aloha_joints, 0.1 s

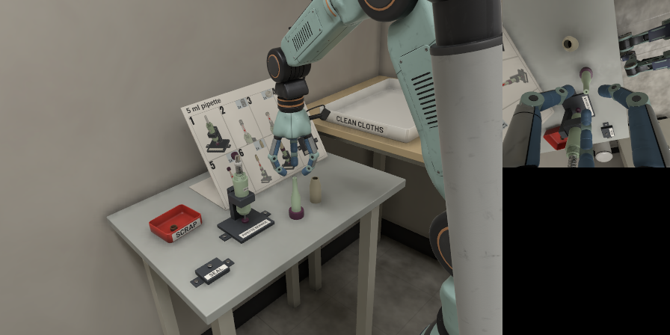R joints 20 9 104 5 56 -147, 410 -144 902, 0 0 -100, -57 82 0, 43, tips 0 -30 147, 26 15 147, -26 15 146. Torso joints 132. Base. Camera -106 541 1351, 62 -64 -46, -75 -65 -10
[0.347, 0.152, 1.823, 0.085, 0.978, -2.567, 0.30, 0.000, -0.030, 0.147, 0.026, 0.015, 0.147, -0.026, 0.015, 0.146, 0.132, 0.000, 0.000, 0.000]

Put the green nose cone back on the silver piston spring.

[0.346, 0.158, 1.829, 0.086, 0.967, -2.571, 0.31, 0.000, -0.030, 0.147, 0.026, 0.015, 0.146, -0.026, 0.015, 0.147, 0.132, 0.000, 0.000, 0.000]
